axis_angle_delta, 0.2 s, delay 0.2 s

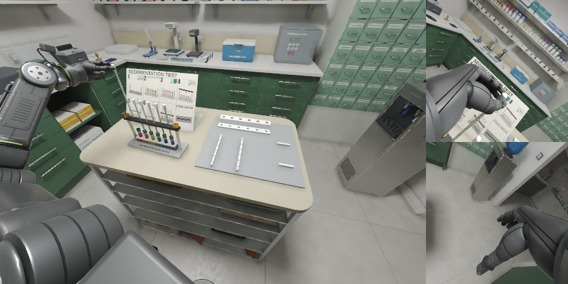R 415 -339 1111, 0 0 -100, 88 -48 0, 81, tips 13 -10 103, 18 89 104, 3 90 105, -11 90 102, -24 88 86. L 439 667 1222, 85 -51 -15, -51 -86 4, 7, tips 13 -28 104, 20 -47 106, 5 -48 105, -8 -34 50, -17 -32 46. Base. Head 31 42. Camera 123 45 1395, 63 39 -67, 52 -85 0

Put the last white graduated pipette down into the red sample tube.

right position: 0.0 0.0 0.0; middle: 0.0 0.0 0.0; ring: 0.0 0.0 0.0
left position: 0.0 0.1 -0.9; gripper: 0.0; thumb: 0.1 -1.0 -0.3; index: -0.1 0.6 -0.2; middle: 0.0 0.5 -0.2; ring: 0.0 0.0 0.0; little: 0.1 0.0 0.0
base: 0.0 0.0 0.0
head: 0.1 0.0
